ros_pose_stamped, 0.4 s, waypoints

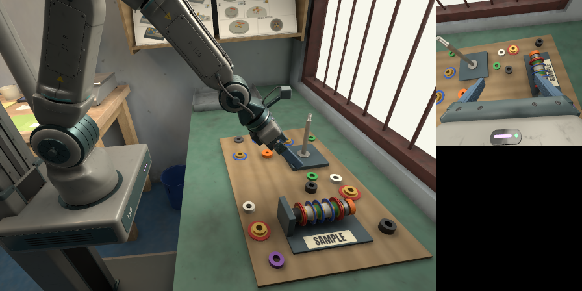R 611 0 170, 65 0 -76, 0 -100 0, 110. Base. Camera 414 -494 521, 1 84 -54, 100 -6 -7
pose: {position: {x: 0.6107, y: 0.0002, z: 0.1703}, orientation: {x: -0.938, y: 0.000, z: -0.347, w: 0.002}}
gripper: {position: 0.1100}
base: {forward: 0.0000, left: 0.0000, turn_left: 0.000}

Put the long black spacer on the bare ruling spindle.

pose: {position: {x: 0.6194, y: 0.0005, z: 0.1564}, orientation: {x: -0.938, y: -0.001, z: -0.347, w: 0.001}}
gripper: {position: 0.0999}
